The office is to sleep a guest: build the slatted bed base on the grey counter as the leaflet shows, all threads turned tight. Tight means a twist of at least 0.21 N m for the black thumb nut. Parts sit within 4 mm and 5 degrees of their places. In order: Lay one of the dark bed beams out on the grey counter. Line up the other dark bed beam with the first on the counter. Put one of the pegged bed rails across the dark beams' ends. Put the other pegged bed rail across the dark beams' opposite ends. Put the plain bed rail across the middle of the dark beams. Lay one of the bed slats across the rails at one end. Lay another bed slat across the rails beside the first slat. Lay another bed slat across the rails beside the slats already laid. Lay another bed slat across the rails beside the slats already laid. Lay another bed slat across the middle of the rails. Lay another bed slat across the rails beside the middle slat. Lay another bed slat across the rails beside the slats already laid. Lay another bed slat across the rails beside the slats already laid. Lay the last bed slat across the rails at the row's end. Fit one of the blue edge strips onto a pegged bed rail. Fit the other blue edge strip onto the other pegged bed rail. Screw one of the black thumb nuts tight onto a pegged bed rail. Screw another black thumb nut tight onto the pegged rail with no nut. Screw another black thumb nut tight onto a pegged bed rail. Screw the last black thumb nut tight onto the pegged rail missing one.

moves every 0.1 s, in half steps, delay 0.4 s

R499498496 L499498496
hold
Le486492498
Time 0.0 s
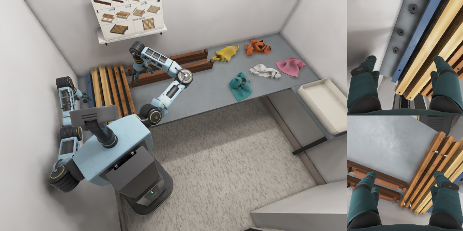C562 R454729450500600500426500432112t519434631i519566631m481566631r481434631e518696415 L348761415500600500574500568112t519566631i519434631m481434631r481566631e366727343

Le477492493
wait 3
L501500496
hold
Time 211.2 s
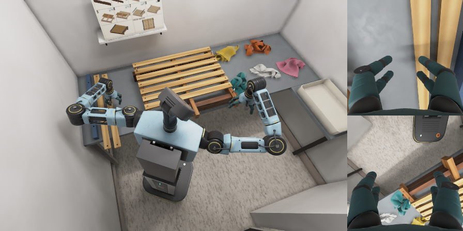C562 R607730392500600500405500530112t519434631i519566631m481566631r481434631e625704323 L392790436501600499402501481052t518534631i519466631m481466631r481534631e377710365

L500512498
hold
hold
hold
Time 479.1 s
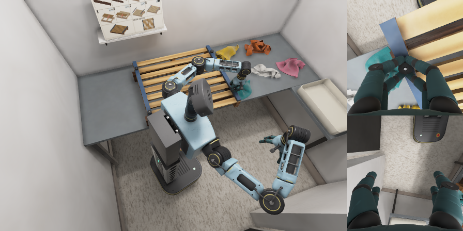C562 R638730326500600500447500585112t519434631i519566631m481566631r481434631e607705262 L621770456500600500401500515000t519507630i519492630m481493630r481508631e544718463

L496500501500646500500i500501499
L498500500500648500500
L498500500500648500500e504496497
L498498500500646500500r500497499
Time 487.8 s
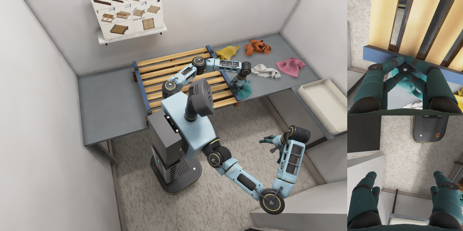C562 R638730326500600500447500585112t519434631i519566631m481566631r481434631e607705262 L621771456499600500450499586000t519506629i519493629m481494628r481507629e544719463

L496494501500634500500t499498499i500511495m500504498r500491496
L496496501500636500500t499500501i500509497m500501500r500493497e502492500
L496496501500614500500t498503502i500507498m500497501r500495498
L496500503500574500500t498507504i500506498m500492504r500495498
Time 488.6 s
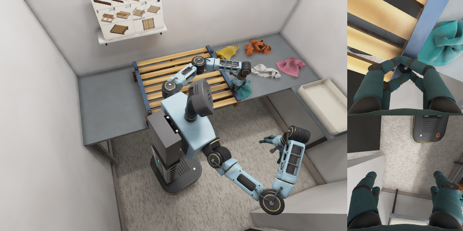C562 R638730325500600500447500585112t519434631i519566631m481566631r481434631e607704262 L620770456500600500578500562000t520496625i519489632m481504624r481512631e544718463

Lt499512505i500506498m500487507r500494498
Lt499515505i500503498m500484507r500497498
Lt499520506i500497499m500478507r500502499
Lt498523506i500493499m500475507r500506499
Lt498524506i500493499m500473507r500506499
Lt498527507m500472508
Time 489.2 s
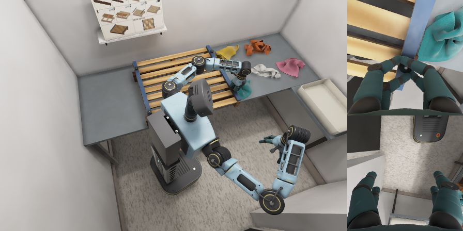C562 R638730326500600500447500585112t519434631i519566631m481566631r481434631e607704262 L620770456500600500584500555000t520497625i519487632m481505624r481514632e544717463

Li500497500m500487503
Lt500502500m500497500r500501500
L496496499t500496499m500502499
Lm500503499
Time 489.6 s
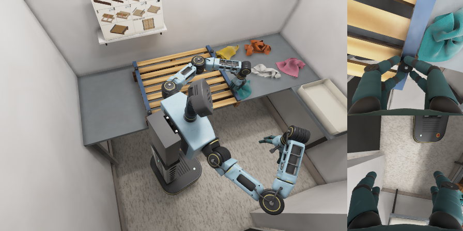C562 R637730326500600500447500585112t519434631i519566631m481566631r481434631e607704262 L620769456500600501584500555006t520505627i519483631m481493627r481518631e544717463

Lm500502500
Lt500499500
hold
hold
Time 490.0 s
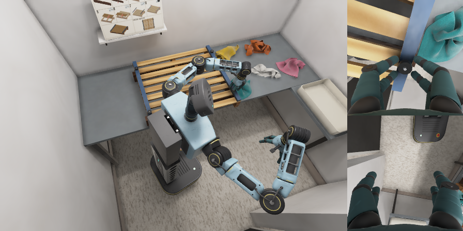C562 R638730326500600500447500585112t519434631i519566631m481566631r481434631e607705262 L621770456500600500584500554028t519524631i519479631m481477631r481521631e544717463

hold
hold
Lt500496500i500504500m500504500r500496500
Lt500494498i500511497m500511497r500490497
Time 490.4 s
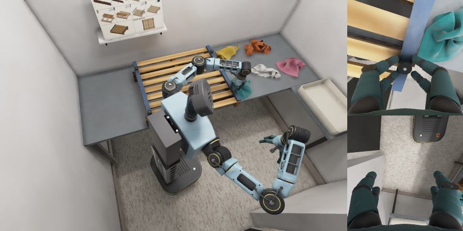C562 R638730326500600500447500585112t519434631i519566631m481566631r481434631e607704262 L621770456500600500584500555026t519521631i519479631m481478631r481521631e544717463

Lt500497500i500503500m500504500r500497500
Lt500493498i500512496m500512496r500489496
L496498501500494500500t500502501i500499501m500498501r500502501
L496498501500456500500t500501501i500497501
L496498501500412498500i500494502
L498500500500378498500
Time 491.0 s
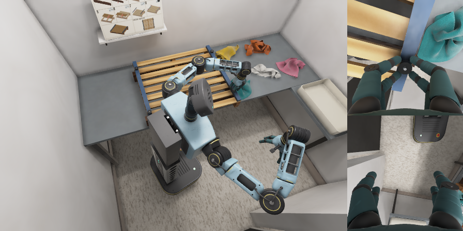C562 R638730326500600500447500585112t519434631i519566631m481566631r481434631e607705262 L621770456500600500584500555016t519517630i519485630m481484630r481516630e544717463

L498500500500364500500r500501501
L496500501500358500500e506500497
L496500501500364500500
L496500501500400500500
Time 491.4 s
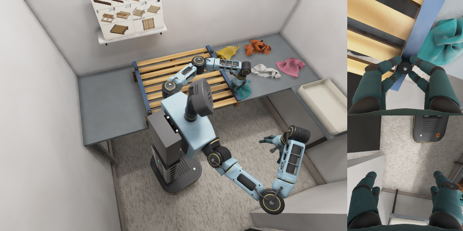C562 R638730326500600500447500585112t519434631i519566631m481566631r481434631e607704262 L621770456500600500572500569016t519517631i519485631m481485631r481516630e544718463

hold
hold
Lt500495500i500505500m500504500r500495500
hold
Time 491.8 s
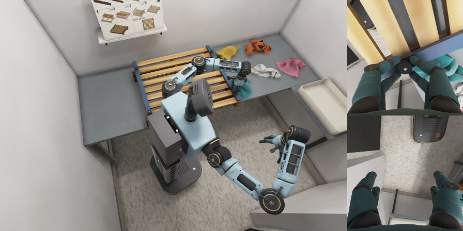C562 R638730326500600500447500585112t519434631i519566631m481566631r481434631e607705262 L621770456500600500504500600018t519517631i519483631m481484631r481517631e544718463

Lt500495500i500505500m500504500r500495500
Lt500496500i500505500m500504500r500496500
Lt500495498i500508497m500508497r500492497
Lt500489494i500517491m500517492r500482491
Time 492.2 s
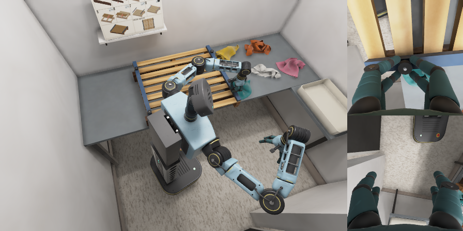C562 R638730326500600500447500585112t519434631i519566631m481566631r481434631e607705262 L621770456500600500479500598016t519516631i519484631m481484631r481516631e544718463

L498498500500506500500t500486493i500522488m500522489r500478488
L498496500500544500500t500489494i500518490m500519490r500481490
L496496501500586500500i500518491r500481490
L496496501500622500500t499492496e502494500
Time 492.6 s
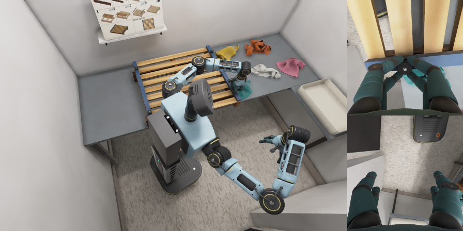C562 R638730326500600500447500585112t519434631i519566631m481566631r481434631e607705262 L620770456500600500480500598005t519510631i519490631m481489631r481511631e544718463

L496496503500638498500t499493497i500517491m500514492r500484491
L496494501500642498500i500516492m500512494r500485492
L496494501500636498500t499497500i500514493m500508496r500486493
L496494501500600500500t498502501i500513494m500503498r500487494
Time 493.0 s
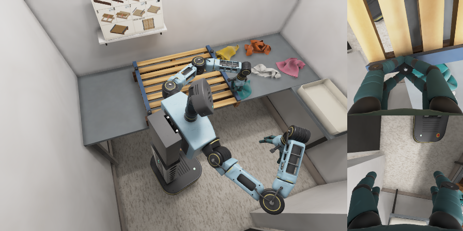C562 R638730326500600500447500585112t519434631i519566631m481566631r481434631e607705262 L621771456499600500498500600000t520504627i519493629m481494629r481507629e544719463

L496498503500558500500t498505503i500511495m500497502r500488495
Lt498508504i500509496m500493504r500490496
Li500509497m500492505r500490497
Lt498509505i500508497m500490505r500491497
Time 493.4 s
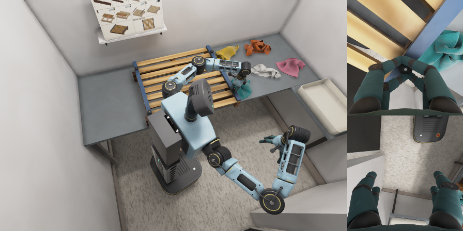C562 R638730326500600500447500585112t519434631i519566631m481566631r481434631e607705262 L621771456500600500567500574000t521498625i519491630m481503625r481510630e544718464

Li500507498m500489506r500492498
Lt499511506i500506498m500488506r500493498
Lt499516506i500500499m500483507r500499499
Lt499522506i500494499m500477507r500505499
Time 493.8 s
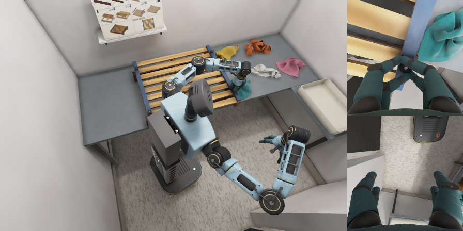C562 R638730326500600500447500585112t519434631i519566631m481566631r481434631e607704262 L620770456500600500583500555000t520497625i519488632m481504624r481513632e544718463

Lt499523506i500492499m500475507r500507499
Lt499525506m500472508r500506499
Lt498527506m500470507
Lt498512502m500488502
Lt499500500m500499500
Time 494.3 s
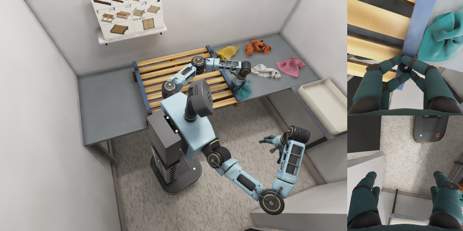C562 R638730326500600500447500585112t519434631i519566631m481566631r481434631e607704262 L620769456500600500583500555000t521501626i519484631m481501624r481516632e544718463

Lt500495500m500505500
Lt500495499
hold
hold
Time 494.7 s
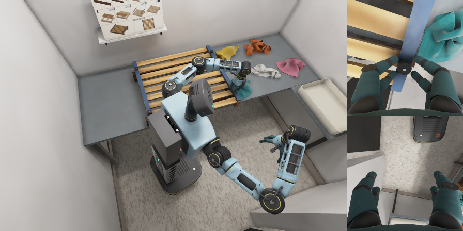C562 R638730326500600500447500585112t519434631i519566631m481566631r481434631e607705262 L621771457500600500584500555032t519527632i519479631m481474632r481521631e544718463

L498476500
L496450499
L490416497e502458498
L481398493
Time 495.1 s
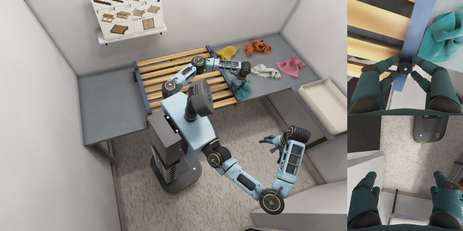C562 R638730326500600500447500585112t519434631i519566631m481566631r481434631e607705262 L620770456500600500584500555026t519521631i519479631m481479632r481521631e544718464

L460390488
L443394480t500506500i500494500m500494499r500506500
L432410477t500517500i500483500m500483499r500517500
L430430478
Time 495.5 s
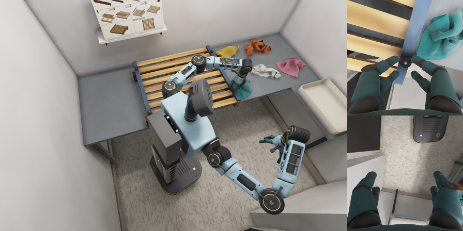C562 R638730326500600500447500585112t519434631i519566631m481566631r481434631e607705262 L620762456500600500584500555026t518521631i519479631m481479632r481521631e544716464

L430456476
L428478476m500495500
L430496476
L436506479e461502524
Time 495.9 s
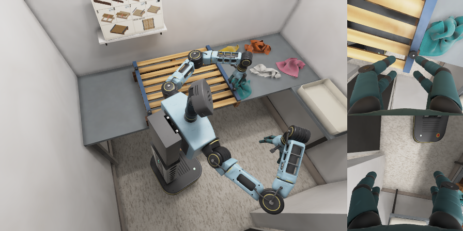C562 R638730326500600500447500585112t519434631i519566631m481566631r481434631e607705262 L612746453501600500584499555046t518531631i519470631m481470631r481530631e539708467

L456506486r500501500
L475504492
hold
hold
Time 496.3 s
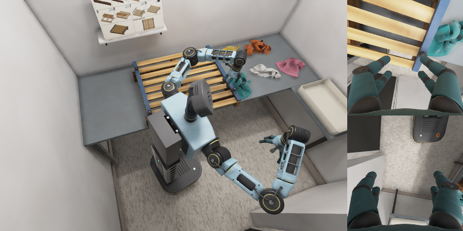C562 R638730326500600500447500585112t519434631i519566631m481566631r481434631e607705262 L601742449501600501584499555059t518538631i519462631m481462631r481537631e531707471

hold
hold
hold
hold
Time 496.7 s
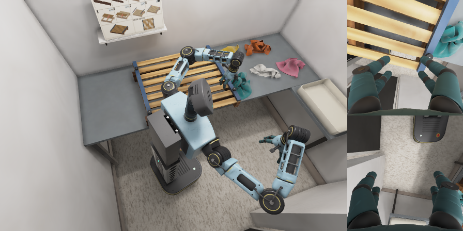C562 R638730326500600500447500585112t519434631i519566631m481566631r481434631e607704262 L597743448500600500584500555059t518538631i519462631m481462631r481538631e527707473

hold
hold
hold
hold
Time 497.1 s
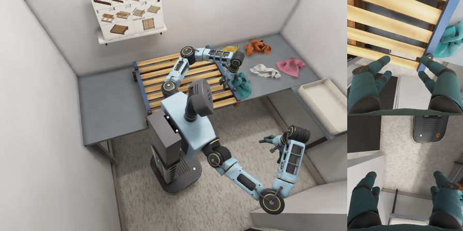C562 R638730326500600500447500585112t519434631i519566631m481566631r481434631e607704262 L597743448500600500584500555059t518538631i519462631m481462631r481538631e527707473

hold
L496500501
hold
hold
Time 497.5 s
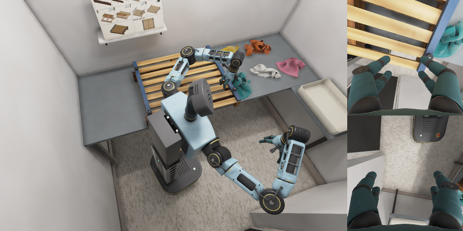C562 R638730326500600500447500585112t519434631i519566631m481566631r481434631e607704262 L597743448500600500584500555059t518538631i519462631m481462631r481538631e527707473

done
